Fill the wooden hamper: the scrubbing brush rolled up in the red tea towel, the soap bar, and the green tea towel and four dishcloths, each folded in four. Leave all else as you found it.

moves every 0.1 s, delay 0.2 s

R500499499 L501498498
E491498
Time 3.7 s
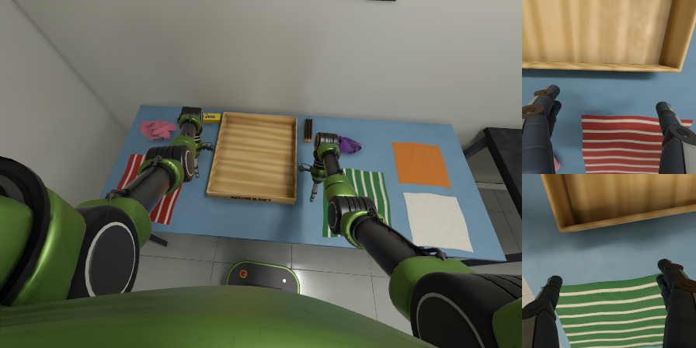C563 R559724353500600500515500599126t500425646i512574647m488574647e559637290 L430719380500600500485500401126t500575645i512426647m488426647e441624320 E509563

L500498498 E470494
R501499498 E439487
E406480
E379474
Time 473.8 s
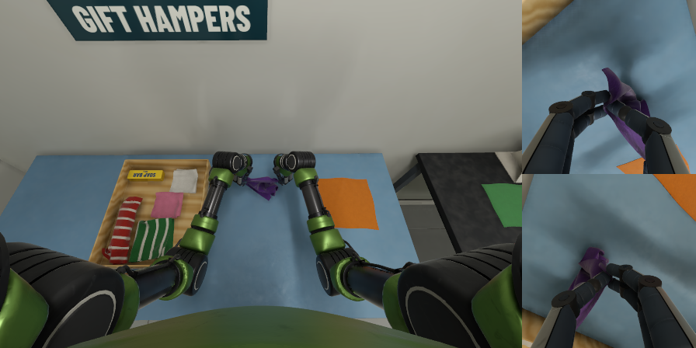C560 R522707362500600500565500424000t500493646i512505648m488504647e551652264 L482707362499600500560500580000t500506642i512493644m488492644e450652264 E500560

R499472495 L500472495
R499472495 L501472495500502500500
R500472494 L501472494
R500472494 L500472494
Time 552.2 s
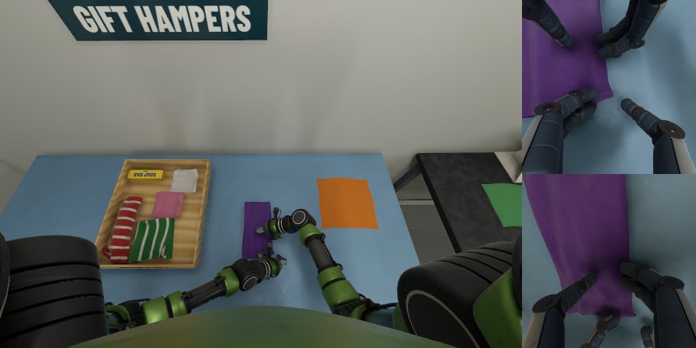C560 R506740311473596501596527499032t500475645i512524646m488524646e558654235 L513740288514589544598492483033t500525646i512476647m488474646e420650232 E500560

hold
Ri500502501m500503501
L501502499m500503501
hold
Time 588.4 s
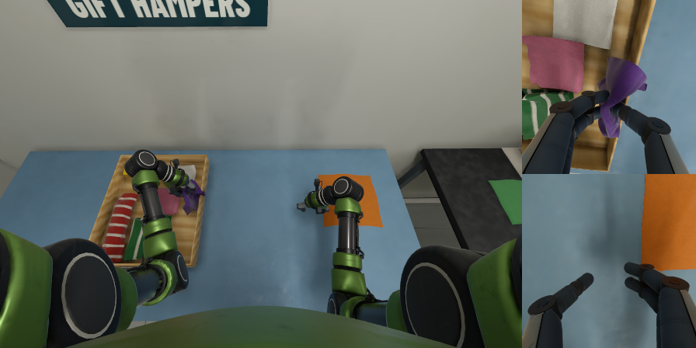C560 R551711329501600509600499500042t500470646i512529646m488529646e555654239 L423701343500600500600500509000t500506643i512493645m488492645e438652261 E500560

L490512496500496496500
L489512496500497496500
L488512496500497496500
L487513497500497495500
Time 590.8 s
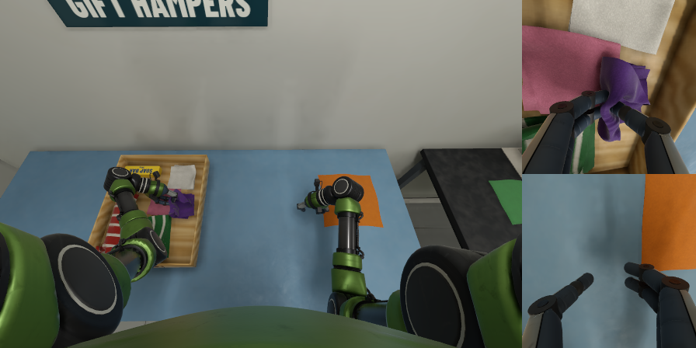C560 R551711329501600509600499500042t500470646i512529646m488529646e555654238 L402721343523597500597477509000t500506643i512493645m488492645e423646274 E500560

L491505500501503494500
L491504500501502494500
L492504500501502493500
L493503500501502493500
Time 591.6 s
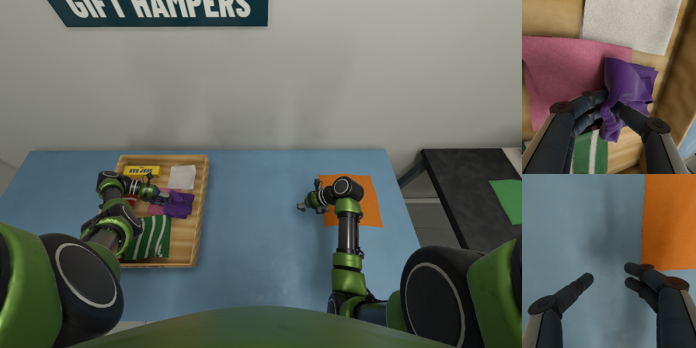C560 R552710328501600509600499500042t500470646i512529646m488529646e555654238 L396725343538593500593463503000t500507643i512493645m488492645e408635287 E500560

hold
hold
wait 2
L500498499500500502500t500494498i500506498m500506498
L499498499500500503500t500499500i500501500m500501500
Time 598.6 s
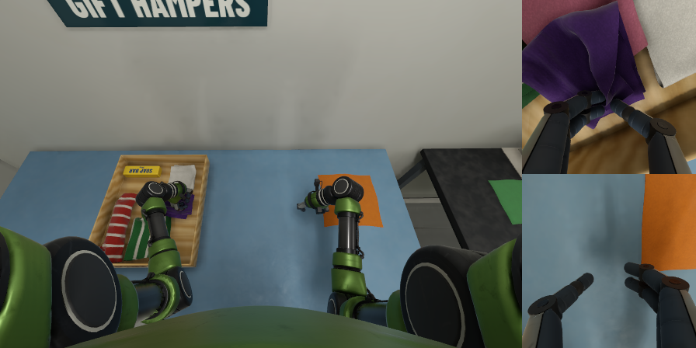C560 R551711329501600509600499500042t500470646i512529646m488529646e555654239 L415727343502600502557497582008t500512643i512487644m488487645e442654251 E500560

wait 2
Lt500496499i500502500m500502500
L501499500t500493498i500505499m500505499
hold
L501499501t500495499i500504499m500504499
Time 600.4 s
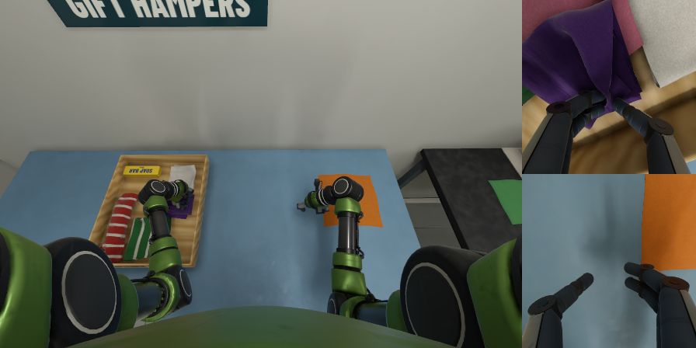C560 R551711329501600509600499500042t500470646i512529646m488529646e555654239 L416728344501600501557499582007t500512645i512488646m488488647e441654253 E500560

hold
L501500499i500502500
Lt500498500i500502500
hold
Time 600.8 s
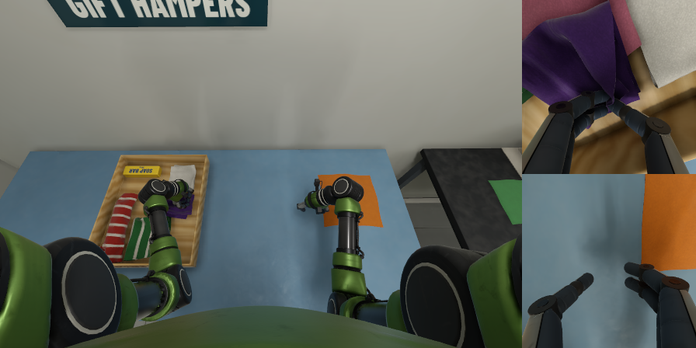C560 R551711329501600509600499500042t500470646i512529646m488529646e555654239 L417728345501600501557498582000t500507644i512492645m488492645e441654253 E500560

Lt500498499m500502500
Lt500498499i500503499
L500499499
Lt500498499
Lm500502499
hold
L501497501
L501494503
L501492504
L501492504
L502492504
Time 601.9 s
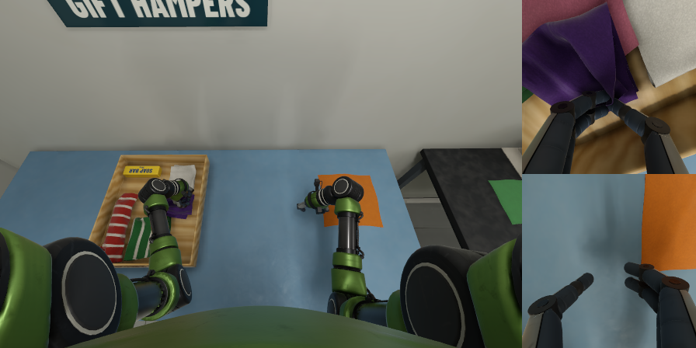C560 R551711329501600509600499500042t500470646i512529646m488529646e555654239 L417727345501600501557499582000t500507644i512493645m488493645e441654253 E500560

L502492505
L502491505
L501492504
L501494502
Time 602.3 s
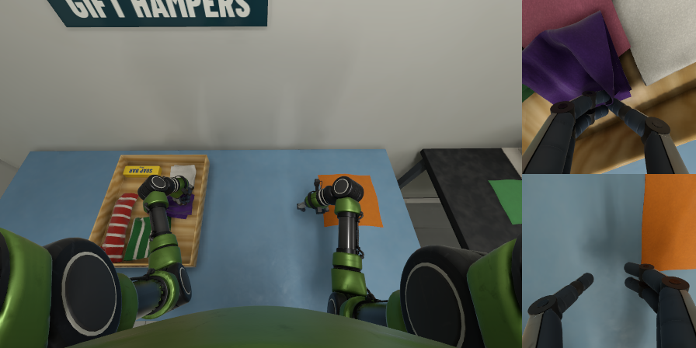C560 R551711329501600509600499500042t500470646i512529646m488529646e555654239 L417724347501600501557498582000t500507644i512493645m488493645e441654254 E500560

hold
hold
hold
L501499503498499501500
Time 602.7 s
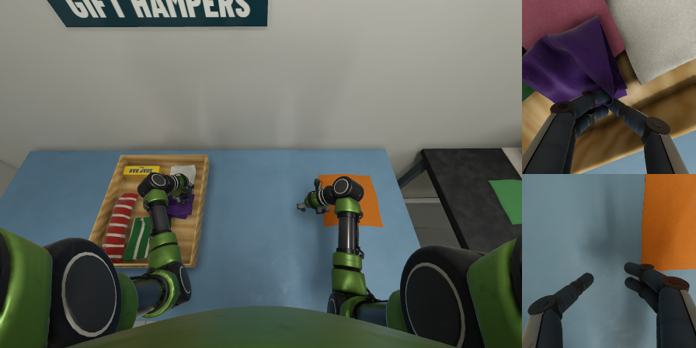C560 R551711329501600509600499500042t500470646i512529646m488529646e555654239 L418722348501600501557499582000t500507644i512493645m488493645e441653255 E500560

L502499507496498502500
L503499509495498503500
L503499509495498504500
L502499508495498504500
L502499508495498504500
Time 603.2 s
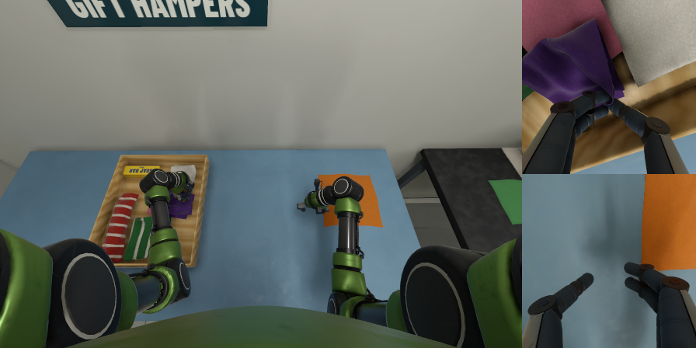C560 R551711329501600509600499500042t500470646i512529646m488529646e555654239 L418722350499600497555503583000t500507644i512493645m488493645e440653258 E500560

L502499507495498503500
L502499507496498503500
L502500506496498503500
L502501506496498503500
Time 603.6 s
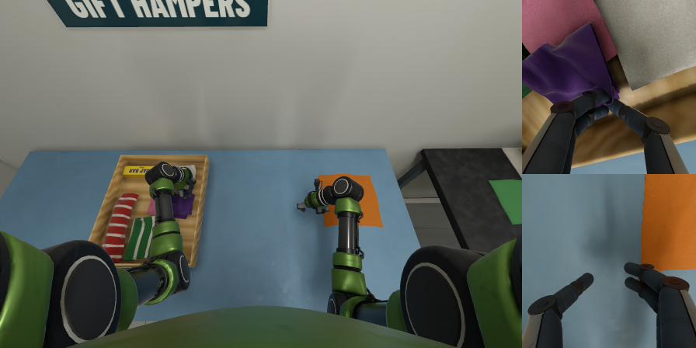C560 R551711329501600509600499500042t500470646i512529646m488529646e555654239 L419722353494599490553511584000t500507643i512493645m488493645e439652263 E500560

L502502506496498502500
L502504505497499502500
L501505505497499502500
L501507504497499502500
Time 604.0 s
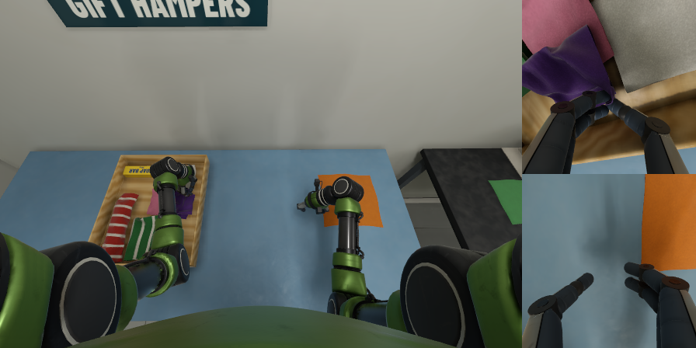C560 R551711329501600509600499500042t500470646i512529646m488529646e555654239 L419723356491598485550517585000t500507643i512493645m488493645e439651267 E500560

L501508505497499502500
L501508504497499502500
L501505502
hold
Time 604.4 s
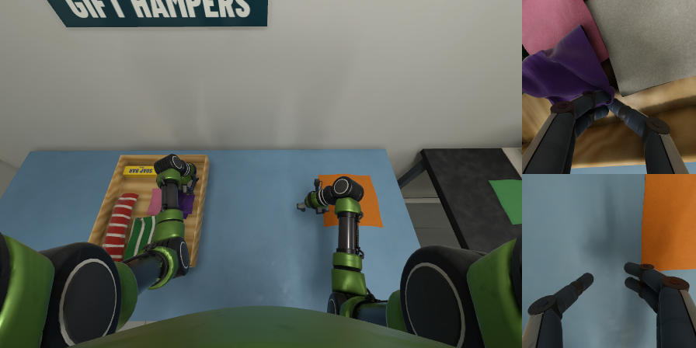C560 R551711329501600509600499500042t500470646i512529646m488529646e555654238 L420725358489598481548522585000t500507643i512493645m488493645e438650271 E500560

L500500499
hold
hold
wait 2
Lt500499500i500501500m500500501
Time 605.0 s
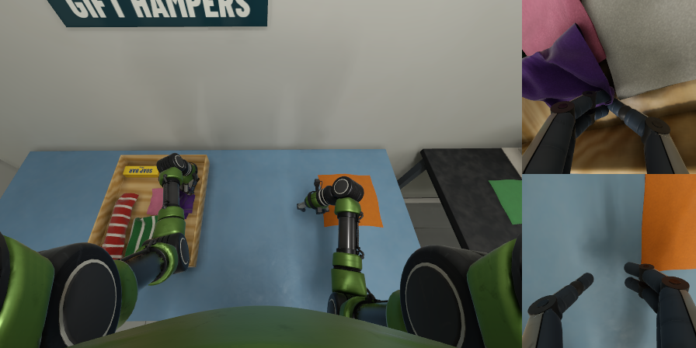C560 R551711329501600509600499500042t500470646i512529646m488529646e555654238 L420727358488597479548524585000t500507643i512493645m488493645e438649273 E500560

L501499500t500504501i500496501m500496501
Lt500507502i500494501m500494501
L501499501t500508502i500493501m500494501
L501499501t500507501i500494501m500495501
L501499502t500505500i500495500m500495500
L501499502t500504500i500496500m500495500
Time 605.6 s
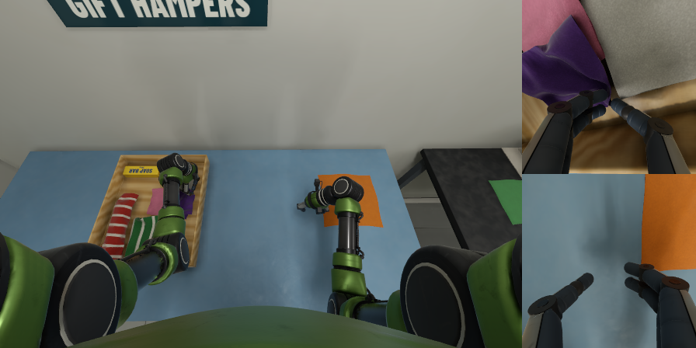C560 R551711329501600509600499500042t500470646i512529646m488529646e555654238 L420727359488597479548524585007t500512645i512488646m488488646e438649274 E500560

L501499503t500504500i500496500m500496500
L501499503t500504500i500496500m500496500
L501499503t500504500i500496500m500496500
L502498504t500502500
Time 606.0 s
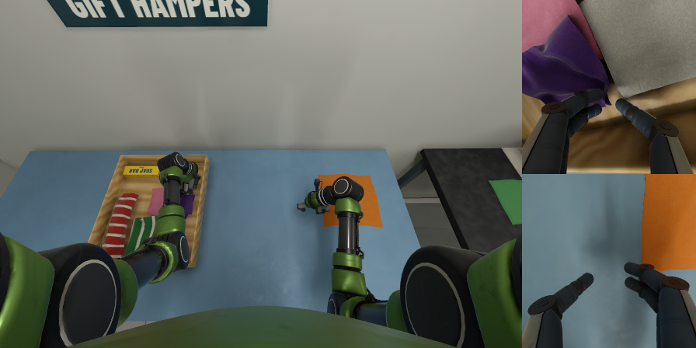C560 R551711329501600509600499500042t500470646i512529646m488529646e555654238 L420727360488597479548524585018t500518645i512483646m488483646e438649275 E500560

L502497506t500502500
L502496508
L502496508i500499500m500499500
L502495507t500501500
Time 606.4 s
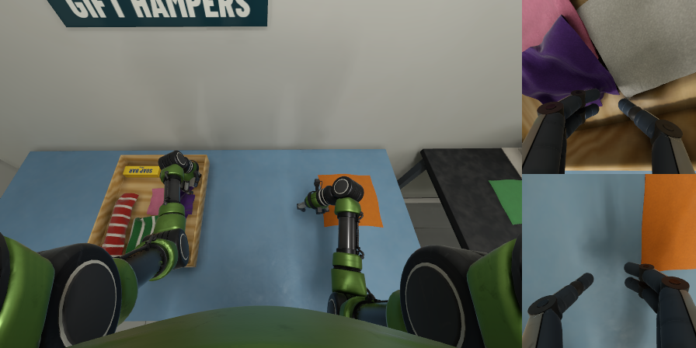C560 R551711329501600509600499500042t500470646i512529646m488529646e555654238 L421726362488597479548524585025t500522645i512479646m488479646e438648276 E500560

L501494506
L501491502501504499500
L500488499502508498500t500501500i500499500m500499500
L500483496503511498500
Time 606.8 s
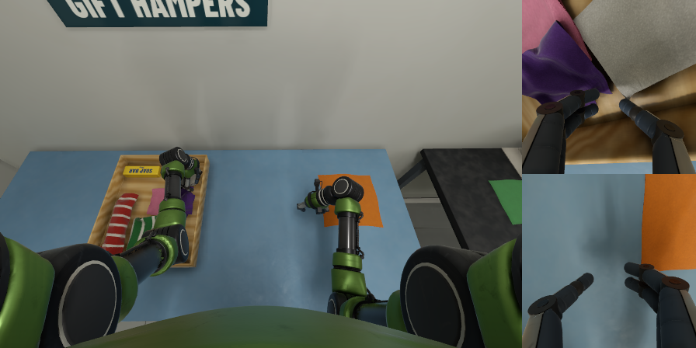C560 R551711328501600509600499500042t500470646i512529646m488529646e555654238 L421725365488597479548524584027t500523645i512479647m488478646e437647279 E500560

L500479496503511498500
L500476495503511497500
L500475494503512497500i500499500m500499500
L500476494503512497500
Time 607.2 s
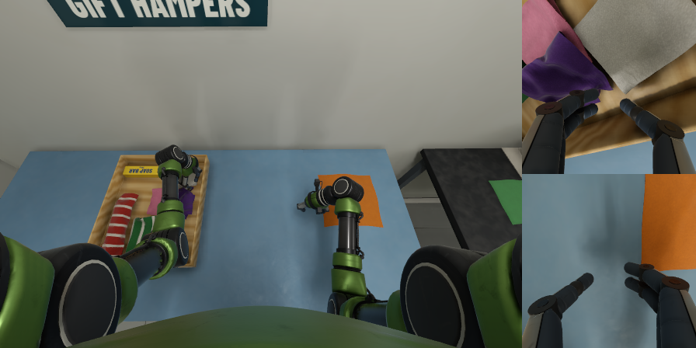C560 R551711328501600509600499500042t500470646i512529646m488529646e555654238 L421719364488598483558520579029t500524645i512478647m488478647e438648276 E500560

L500477494503512497500t500501500
L500480492504513497500
L500482490504515497500i500499500m500499500
L499484487504516497500
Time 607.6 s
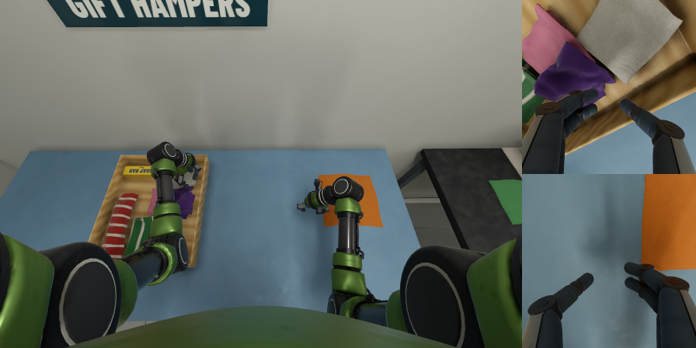C560 R551711329501600509600499500042t500470646i512529646m488529646e555654238 L421711363490599489570515570030t500524645i512477647m488477647e437649273 E500560

L498485484504516497500t500501500i500499500m500499500
L498486482504516497500
L498486480505516496500t500501500i500499500m500499500
L498487478505517496500
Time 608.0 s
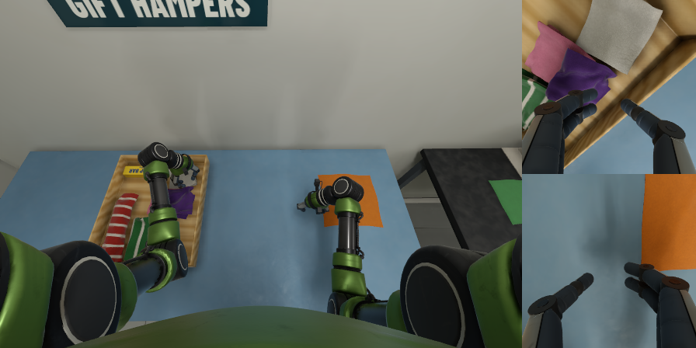C560 R551711329501600509600499500042t500470646i512529646m488529646e555654238 L421705359492600496582509556032t500525645i512476647m488476647e437651268 E500560

L497488476504517497500t500501500i500499500m500499500
L497489474504517497500
L497491475504515497500
L499494482503510497500
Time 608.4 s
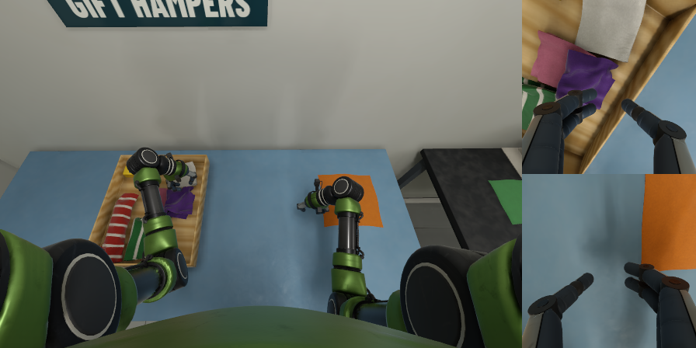C560 R551711329501600509600499500042t500470646i512529646m488529646e555654239 L420700351496600504593502538033t500526646i512475647m488475647e438652262 E500560

L500497491501505499500
hold
hold
hold
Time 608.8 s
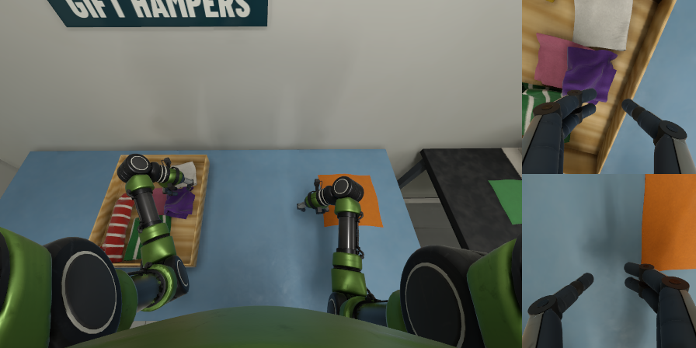C560 R551710329501600509600499500042t500470646i512529646m488529646e555654239 L420698345500600509597498524034t500526646i512475647m488475647e439653258 E500560

L497506504498494502500t500501500i500499500m500499500
L495513509495487504500t500502500i500497500m500497500
L494517512494482505500t500502500
L494518512493481506500t500503500i500497500m500497500
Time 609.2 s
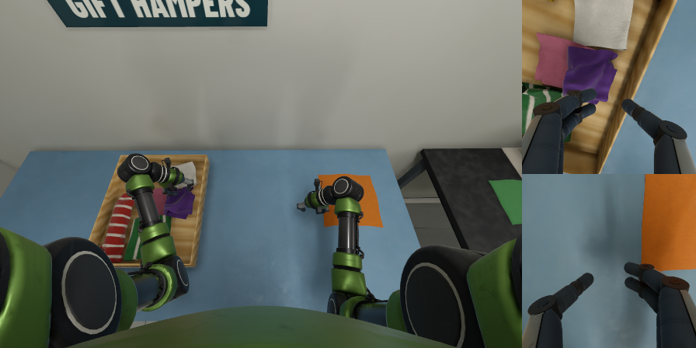C560 R551711329501600509600499500042t500470646i512529646m488529646e555654239 L419698345499600508597499526035t500527646i512475647m488475647e439653258 E500560

L495518511494481506500t500502500
L495517510494482506500t500502500i500498500m500498500
L496517509494482506500
L495516509494482506500t500502500i500498500m500498500
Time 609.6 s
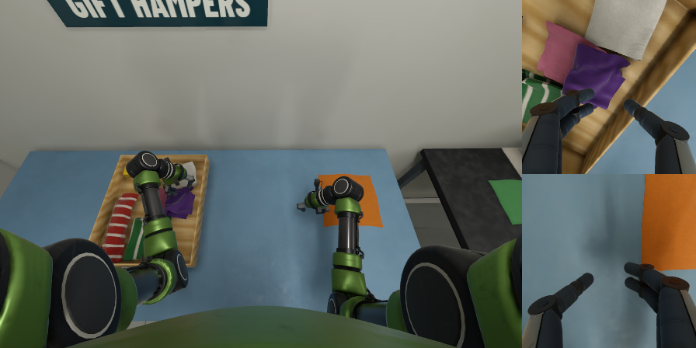C560 R551711329501600509600499500042t500470646i512529646m488529646e555654239 L417705350492600498588508547041t500530646i512471647m488471647e438652263 E500560

L496516508494482506500
L497515507494481506500t500502500i500498500m500498500
L498515506494481506500
L498515505494482506500t500502500i500498500m500498500
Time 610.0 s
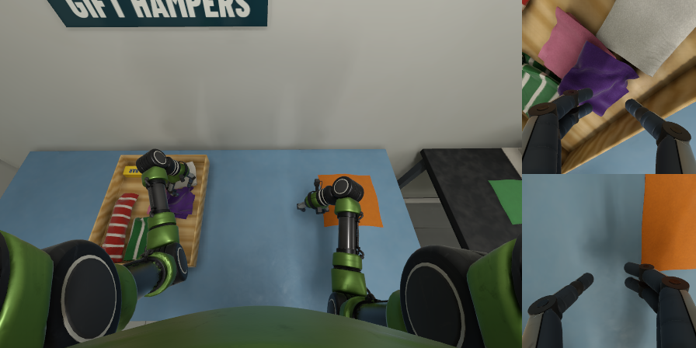C560 R551711329501600509600499500042t500470646i512529646m488529646e555654239 L415712353486598487574519564044t500531646i512470647m488470647e437651267 E500560

L498515503494482506500t500502500
L499515502494483506500
L500515501496488504500
L500516500
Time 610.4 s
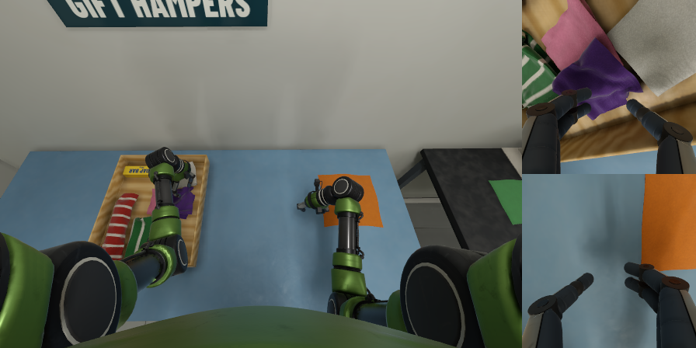C560 R551711329501600509600499500042t500470646i512529646m488529646e555654238 L414718355484595475555530578048t500533646i512468647m488468647e437649272 E500560

L500516499
L501515498
L501512498
L501509499
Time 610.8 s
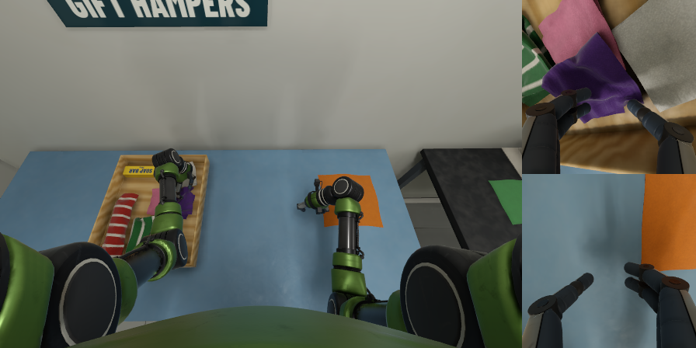C560 R551711328501600509600499500042t500470646i512529646m488529646e555654238 L414724355484594469546535582049t500534646i512468647m488468647e437648276 E500560

hold
L500502499
hold
hold
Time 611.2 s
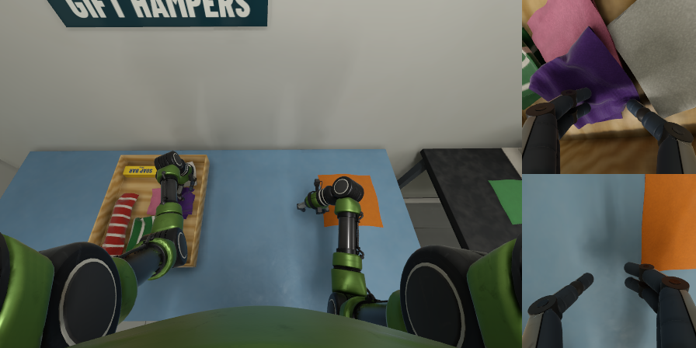C560 R551711329501600509600499500042t500470646i512529646m488529646e554654239 L414727355484594470546534582048t500533645i512468647m488468647e436648277 E500560

L500501495
L501500492t500503501
L502500490
L502500490
L502501491
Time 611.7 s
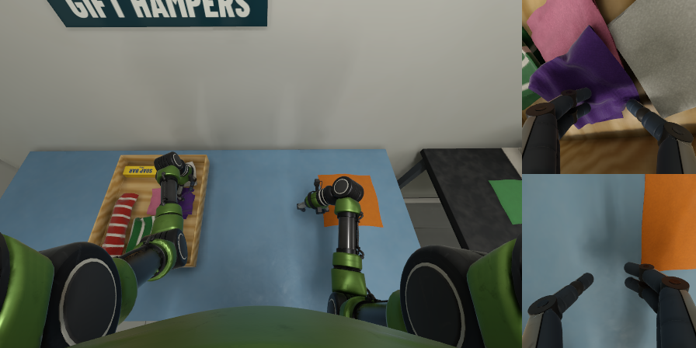C560 R551711329501600509600499500042t500470646i512529646m488529646e554654238 L414727354484594470546534582048t500533645i512468647m488468647e437648275 E500560

L502501492t500502500
L501501493
L501501494
hold
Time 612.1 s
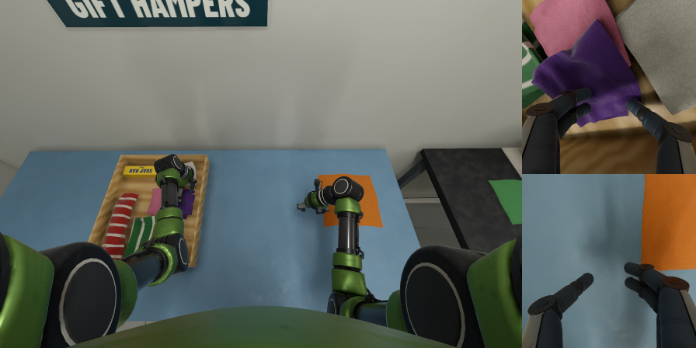C560 R551711329501600509600499500042t500470646i512529646m488529646e554654239 L415727352484594470546534582049t500534646i512468647m488468647e437649273 E500560

hold
L500500497
Lt500501500
hold
hold
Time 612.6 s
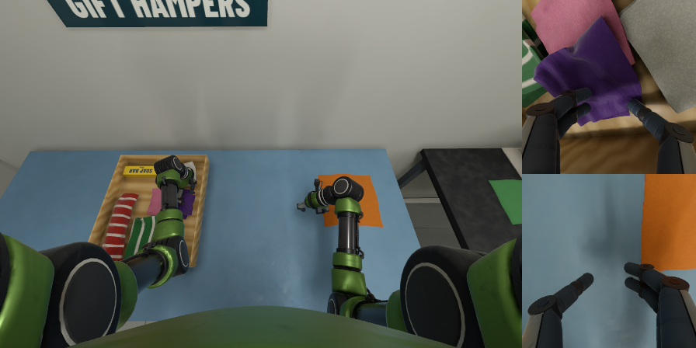C560 R551711329501600509600499500042t500470646i512529646m488529646e554654239 L415727351484594470546534582050t500535645i512468647m488468647e438650272 E500560

L500494499
L500487500
L500482501t500499500
L501481501
L501481500
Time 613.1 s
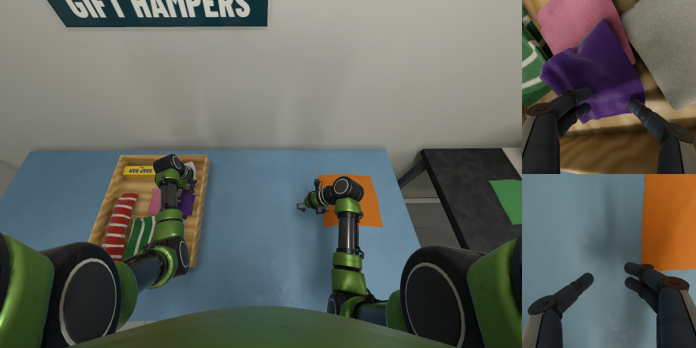C560 R551711329501600509600499500042t500470646i512529646m488529646e555654238 L415724351484594470546534582051t500535645i512468647m488468647e438650271 E500560

L501481499500501500500
L500482498502507498500
L501483497505514496500
L501483495506519495500
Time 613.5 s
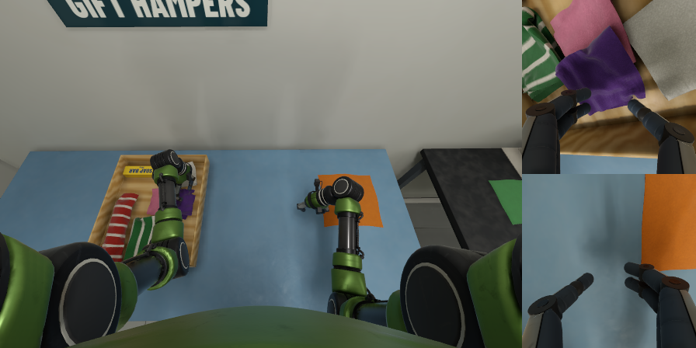C560 R551711329501600509600499500042t500470646i512529646m488529646e555654238 L415718351483594470547534582050t500535645i512468647m488468647e438650270 E500560

L502483493506520494500
L503483490506520494500
L504483489506520494500
L504484487506521494500
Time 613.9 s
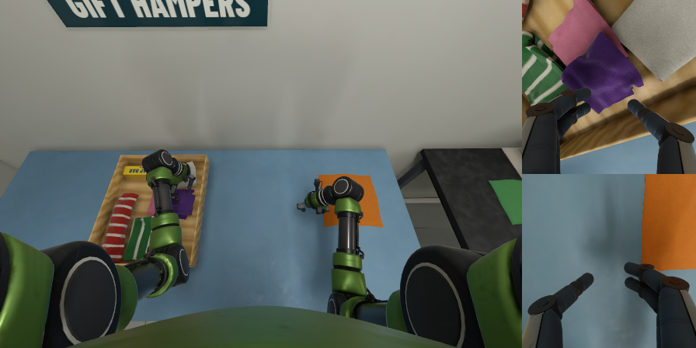C560 R551711329501600509600499500042t500470646i512529646m488529646e555654239 L416712350484597481566525571050t500535645i512468647m488468647e439651266 E500560

L505484486506521494500
L506485484506520494500
L506485483506520494500
L507485481506520494500
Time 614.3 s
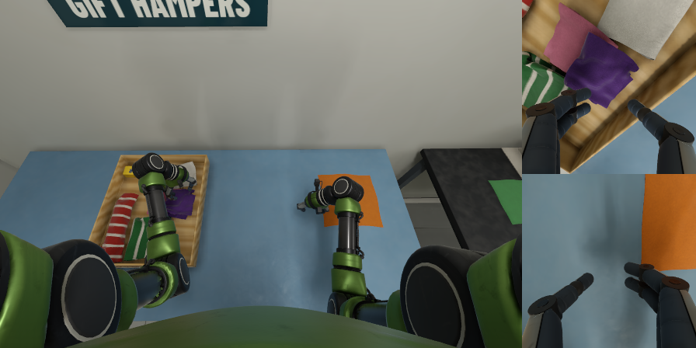C560 R551711329501600509600499500042t500470646i512529646m488529646e555654239 L417706346488599493584514552050t500535645i512468647m488468647e439653260 E500560

L507485480506520494500
L508486478506520494500
L507487479506519494500
L505491485504513496500
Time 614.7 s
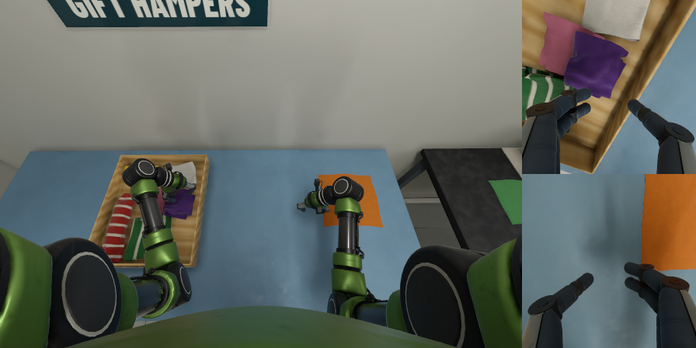C560 R551711329501600509600499500042t500470646i512529646m488529646e555654239 L420700339495600504595504530050t500535645i512468647m488468647e441653254 E500560

hold
hold
L500500499
hold
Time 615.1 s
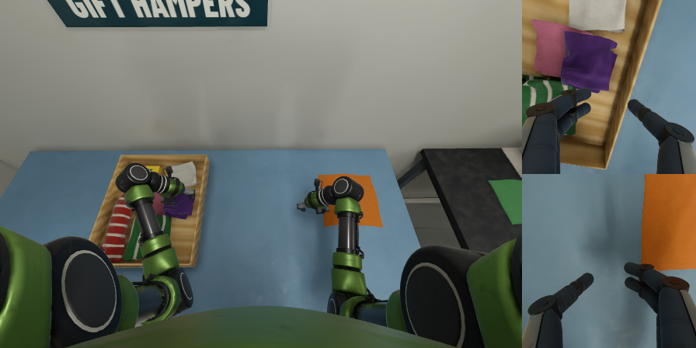C560 R551711329501600509600499500042t500470646i512529646m488529646e555654239 L422698335500600509599499515050t500535645i512468647m488468647e442654251 E500560

hold
hold
B500497500
B500489500
B500476500
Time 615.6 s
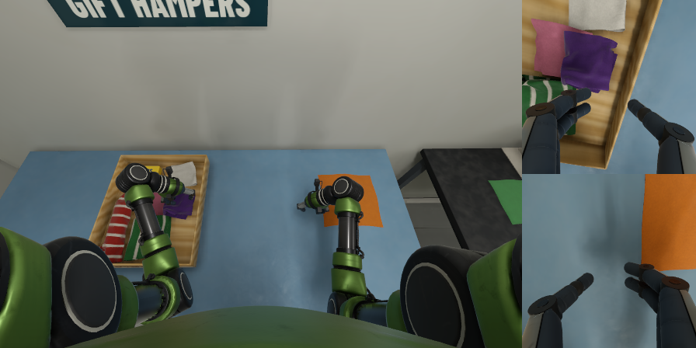C560 R551711329501600509600499500042t500470646i512529646m488529646e555654239 L422698335500600509599499516050t500535645i512468647m488468647e442654251 E500560

B500464499
B499454499
B499447499
B499441499
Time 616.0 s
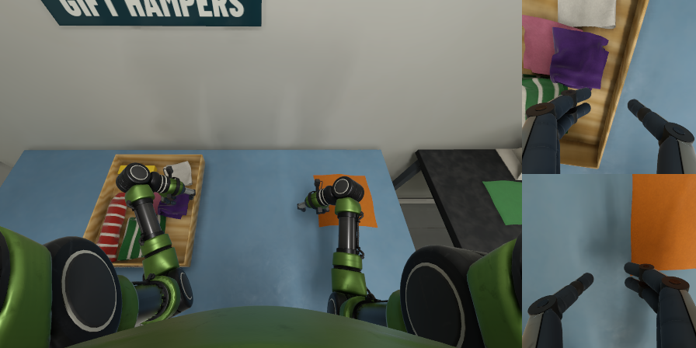C560 R553710329501600509600499500042t500470646i512529646m488529646e558654239 L424698335501600508599498516050t500535645i512468647m488468647e445654251 E500560

B500439499
B500439499
B500443499
B499448499
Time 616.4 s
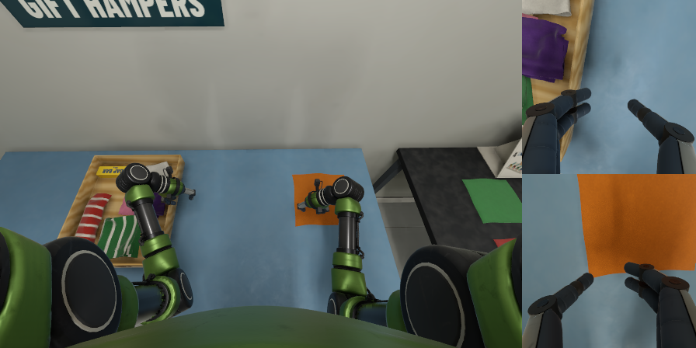C560 R551711329500600509600499500042t500470646i512529646m488529646e554654239 L422698335500600509599499516050t500535645i512468647m488468647e442654251 E500560

B499456499
B500466499
B500477500
B500489500
